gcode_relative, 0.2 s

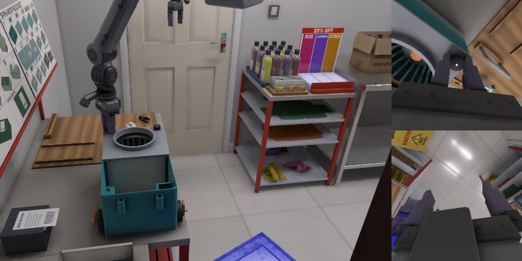R 502 -329 389, 0 0 -100, 0 -100 0, 94. L 204 608 190, 0 0 -100, 92 -38 0, 26. Base. Camera -586 1430 795, 41 -78 -48, -88 -48 4

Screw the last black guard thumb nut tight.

T2 G91 G1 X0.2 Y1.0 Z0.0 A-0.2 B0.1 C-23.9 S15.3
